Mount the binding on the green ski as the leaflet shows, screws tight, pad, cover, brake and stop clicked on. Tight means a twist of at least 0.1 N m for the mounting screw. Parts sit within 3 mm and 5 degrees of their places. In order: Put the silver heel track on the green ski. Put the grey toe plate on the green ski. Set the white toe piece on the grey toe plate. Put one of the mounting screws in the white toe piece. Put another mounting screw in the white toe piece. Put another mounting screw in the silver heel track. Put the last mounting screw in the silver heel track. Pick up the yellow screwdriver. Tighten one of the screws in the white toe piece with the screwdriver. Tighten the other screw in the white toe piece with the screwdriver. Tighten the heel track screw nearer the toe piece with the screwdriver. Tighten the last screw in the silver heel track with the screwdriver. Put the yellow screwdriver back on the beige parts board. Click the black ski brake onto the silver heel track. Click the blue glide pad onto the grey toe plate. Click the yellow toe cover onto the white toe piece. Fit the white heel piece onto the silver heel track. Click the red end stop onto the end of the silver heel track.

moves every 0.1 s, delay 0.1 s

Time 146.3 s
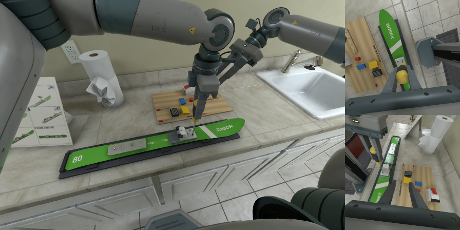C546 R541578374436575484476500597044e633539315 L518588332500600501496501400029e435509315 E486546

L498501499499572501500
L499501499500572501500e502520508
L499501499500574501500
L499501499500576501500
L498501499500577501500
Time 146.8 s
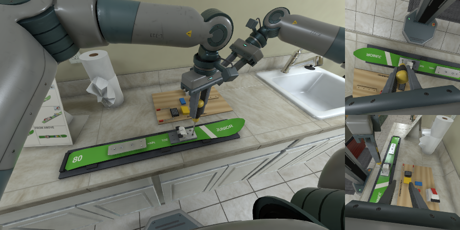C546 R541578374436575484476500597044e633539315 L518588332500600501412501452029e433517318 E486546

L498501499500577501500e500522507
L498501499500577501500
L498501499500565501500
L498501499500542501500
hold
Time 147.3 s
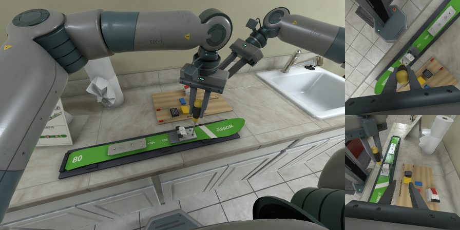C546 R541578374436575484476500597044e633539315 L518588332501600501414500551029e433525320 E486546

hold
hold
hold
L498499499500502501500
L498496499500498501500
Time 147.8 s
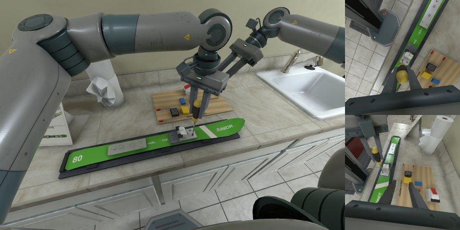C546 R541578374436575484476500597044e633539315 L518588332501600501424500565029e433526321 E486546

L498495499500478501500
L498494499500454501500
L498495498500436501500e503480494
L499496498500427500500
L499497498500425499500
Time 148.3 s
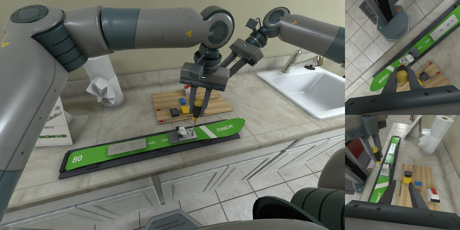C546 R541578374436575484476500597044e633539315 L518587332499600500402499522029e434523320 E486546

L499498499500424499500
L499499499501423499500
L499499499500422499500e504477491
L499499498500421500500
L499498498500420500500
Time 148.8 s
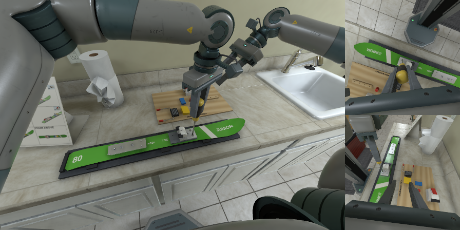C546 R541578374436575484476500597044e633539315 L518587332500600500434500424029e434514316 E486546

L499499498500420500500
L499498499501420500500
L499499499501420499500e510472485
L499498498501420500500
L499498498501420500500
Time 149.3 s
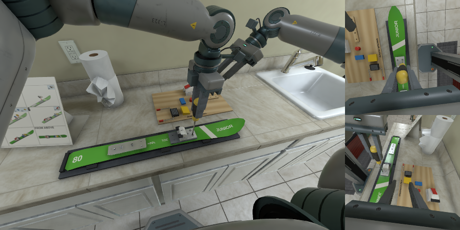C546 R541578374436575484476500597044e633539315 L518587332500600500540500408029e437503311 E486546

L499498498500420500500
L499499498500420499500e518471479
L499499499500420499500
L499499499501420500500
L500498499501420500500
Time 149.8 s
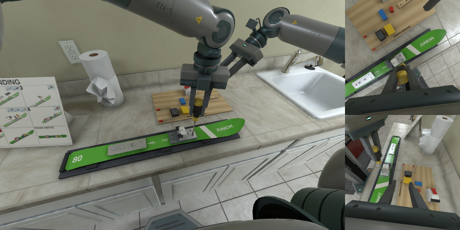C546 R541578374436575484476500597044e633539315 L517587332500600500600500496029e443490303 E486546

L500501498500424500500
L500503499500428500500
L499506499500446500500e516494491
L498504499500489500500e499508508
L498503498500533501500e484521522
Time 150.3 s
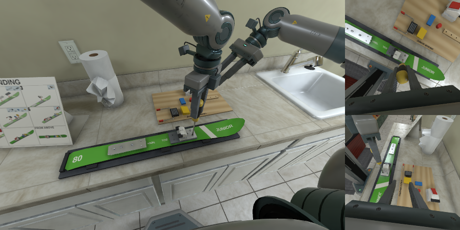C546 R541578374436575484476500597044e633539316 L518588332500600500560500580029e452480294 E486546

L498501498500564501500
L498501499500576501500
L497501499499580500500
L497501499499581500500
L497501499499581500500
